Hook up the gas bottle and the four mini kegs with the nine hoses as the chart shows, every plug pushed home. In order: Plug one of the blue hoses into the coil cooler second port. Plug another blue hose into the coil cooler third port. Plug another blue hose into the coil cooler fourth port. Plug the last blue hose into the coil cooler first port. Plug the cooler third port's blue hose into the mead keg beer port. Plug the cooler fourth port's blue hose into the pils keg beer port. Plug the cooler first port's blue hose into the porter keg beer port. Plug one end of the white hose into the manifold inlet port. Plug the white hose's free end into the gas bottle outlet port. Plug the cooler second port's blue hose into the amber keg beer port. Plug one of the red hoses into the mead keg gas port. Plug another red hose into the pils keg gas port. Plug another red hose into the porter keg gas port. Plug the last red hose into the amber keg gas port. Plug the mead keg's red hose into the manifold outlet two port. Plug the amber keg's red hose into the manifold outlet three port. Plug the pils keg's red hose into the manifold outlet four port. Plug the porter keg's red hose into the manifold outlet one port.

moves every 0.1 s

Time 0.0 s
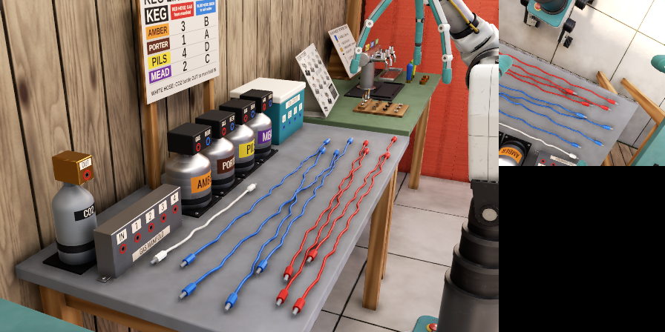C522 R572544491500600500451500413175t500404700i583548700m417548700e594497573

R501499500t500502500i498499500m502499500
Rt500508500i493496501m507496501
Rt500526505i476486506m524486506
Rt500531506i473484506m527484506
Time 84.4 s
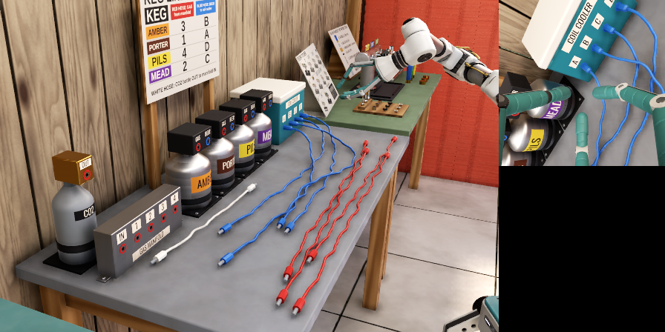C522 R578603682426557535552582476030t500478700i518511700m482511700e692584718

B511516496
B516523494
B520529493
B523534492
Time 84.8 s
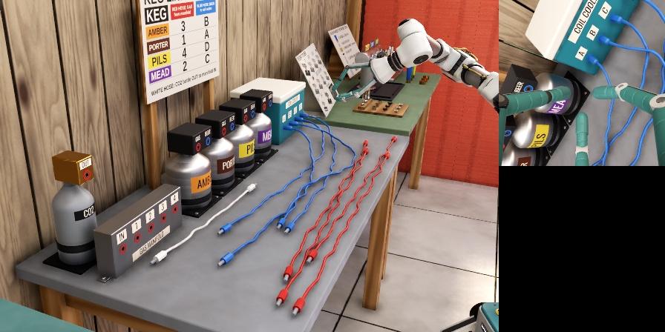C522 R573603674426557536551582475030t500478700i518511700m482511700e687584710

B526538490
B530543489
B533547488
B535550487
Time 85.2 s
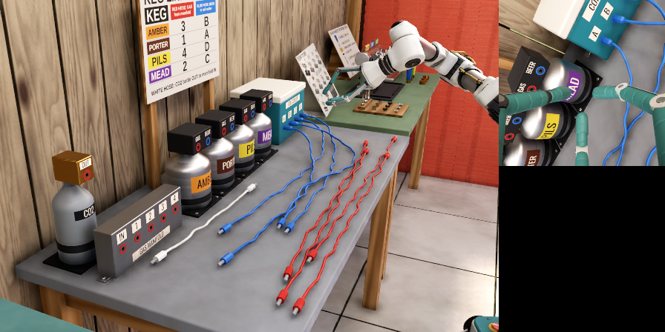C522 R562603660428557539550582473030t500478700i518511700m482511700e678584692

B537553486
B539556486
B540557486
B540557485
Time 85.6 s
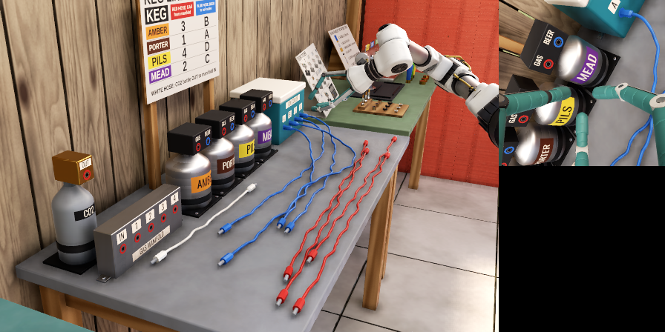C522 R549603642429557542549582471030t500478700i518511700m482511700e666584670

B540557485
B539557486
B538555486
B537553486
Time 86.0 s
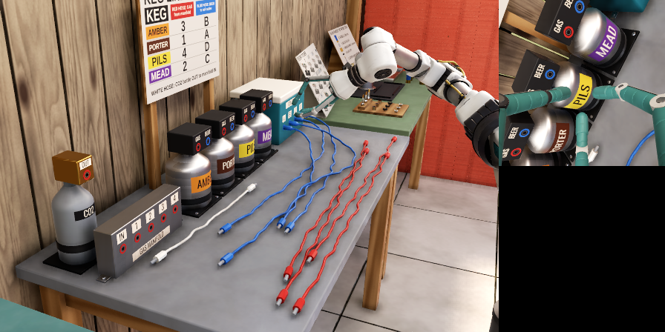C522 R534602626431557545548582469030t500478700i518511700m482511700e653584648

B535550487
B532547489
B529542490
B526538490
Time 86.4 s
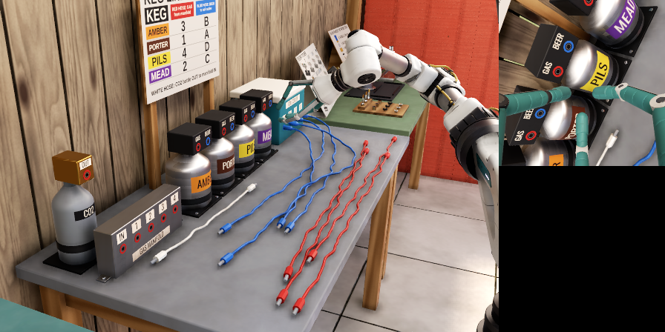C522 R522602612433557547547582467030t500478700i518511700m482511700e642585630

B523532491
B519527493
B514521495
B510515497
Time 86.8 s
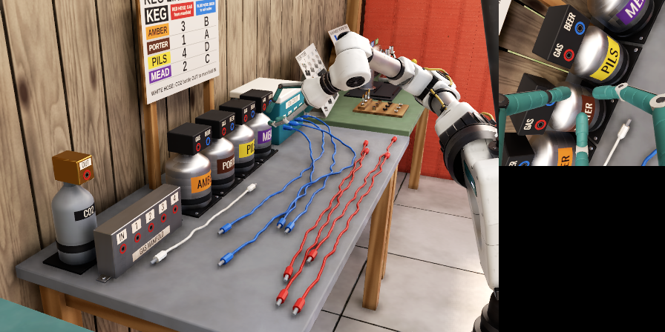C522 R515603606434557549546582466030t500478700i518511700m482511700e635585620

B506508498
hold
hold
hold
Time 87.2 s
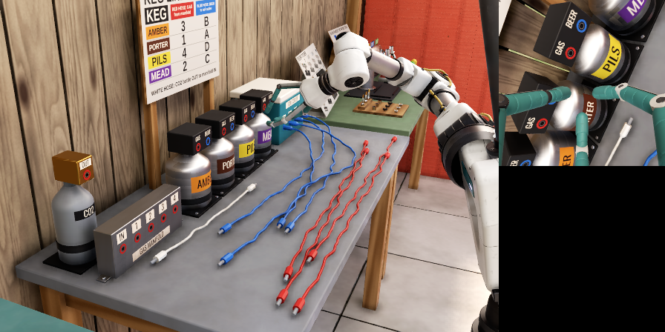C522 R514603606434557549546582466030t500478700i518511700m482511700e633585618

hold
hold
hold
hold
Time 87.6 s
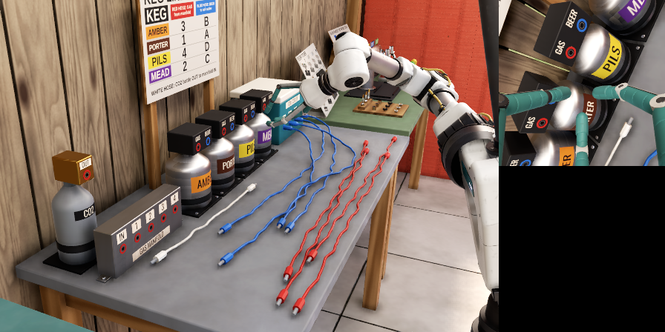C522 R514603605434557549546582466030t500478700i518511700m482511700e633585618

hold
hold
R500501494500496500500
R498505489499492499500
R497510481499486498500
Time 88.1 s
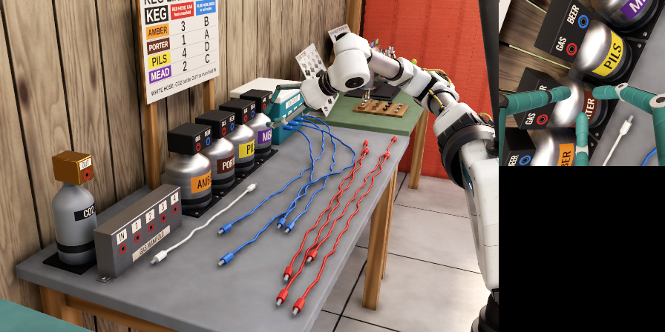C522 R514603604433558546547582467030t500478700i518511700m482511700e634585618

R495514476499482497500
R494516472499478497500
R493517470498477497500
R492518469498476497500
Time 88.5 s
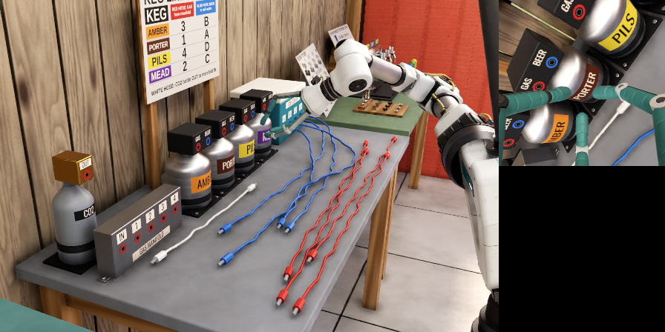C522 R511609595426561530557580478030t500478700i518511700m482511700e637589618

R492519468499475497500
R491519468499475497500
R491519468499475496500
R491518469499475496500
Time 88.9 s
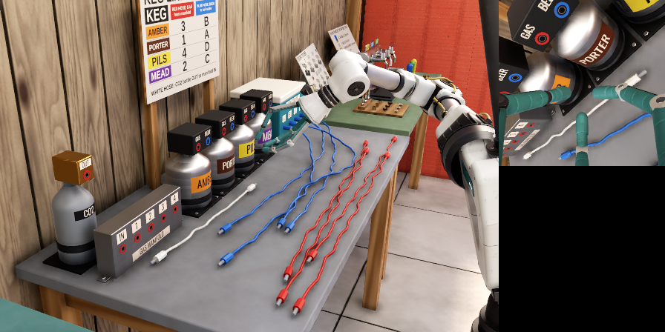C522 R508616583424564508564577494030t500478700i518511700m482511700e639591618

R490519469500475496500
R490519468500475497500
R490519468500475497500
R489520468501475497500
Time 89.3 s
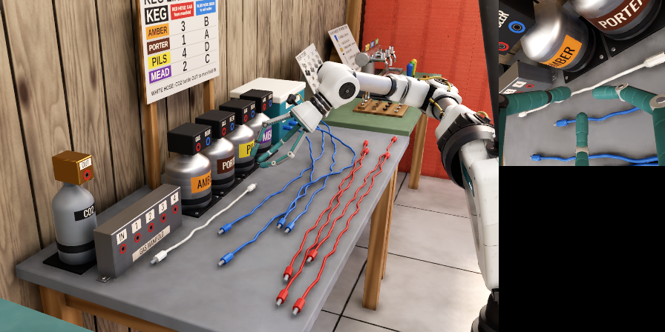C522 R505623571428568487567574513030t500478700i518511700m482511700e636590618

R489520468501475497500
R488520468501476497500
R489520468501476497500
R489520468502476497500e467490501
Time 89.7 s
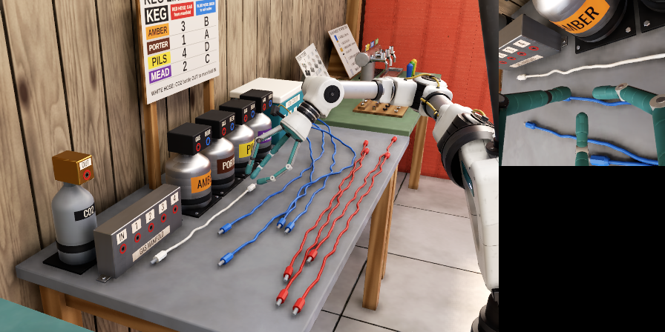C522 R502630560437571468563571532030t500478700i518511700m482511700e628588619

R488520469502476497500e466488500
R489518472502478498500
R490517475502481498500
R493515479501486499500
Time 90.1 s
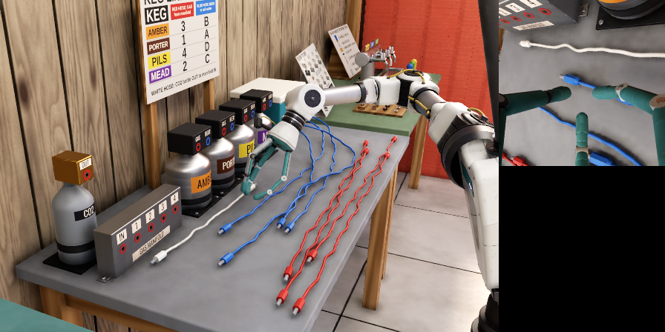C522 R498637550449574455555568549030t500478700i518511700m482511700e617584618

R494513483501491499500
R496508489
R499504494
hold
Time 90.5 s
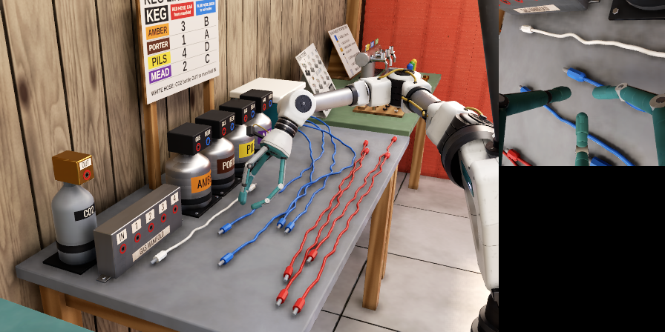C522 R497641546453574452552567553030t500478700i518511700m482511700e612583618

hold
hold
R489507492
R477515486
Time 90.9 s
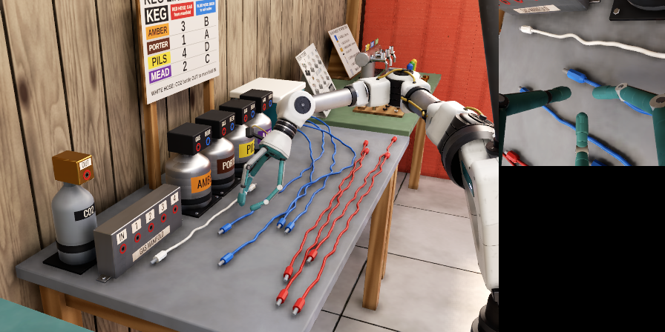C522 R495642545453574452552567553030t500478700i518511700m482511700e611583618

R472522482
R474523483
R483521488
R491518493
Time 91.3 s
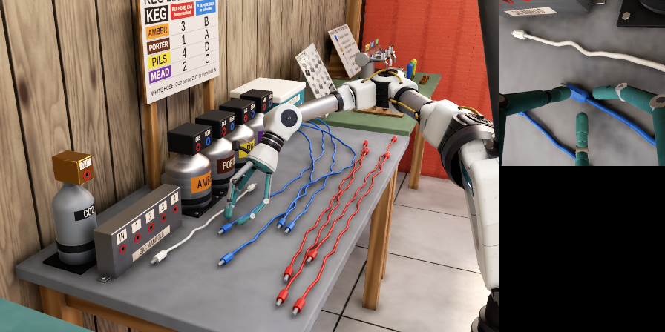C522 R487650540454575452552567553030t500478700i518511700m482511700e600583616

R497514496e494504499
R500509498e496502499
hold
hold
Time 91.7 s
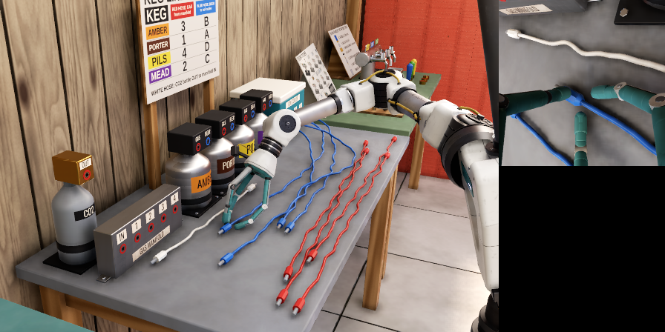C522 R487653540453574452552567553028t500478700i518508699m482508699e599583615

R500502498500499500500i501503500
Rm499503501
Ri501504501m498504501
Rm498505501
Ri502505502
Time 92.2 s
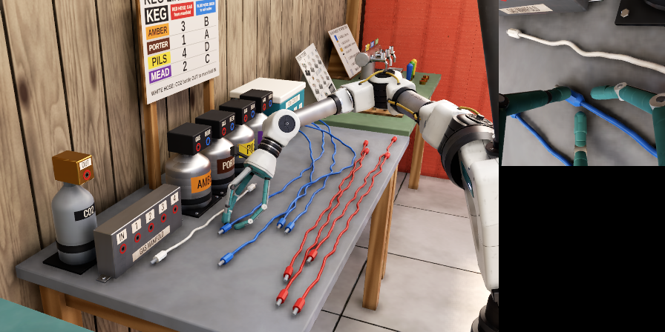C522 R486653540453574452551567553028t500478700i518509699m482508699e598583615

Ri476488492m525488491
Ri476488491m525488490
hold
hold
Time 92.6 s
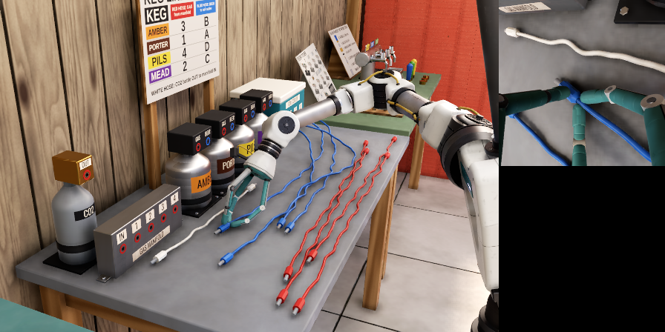C522 R487654540454574452551567554013t500477700i508500695m492500695e598584615

hold
hold
hold
hold
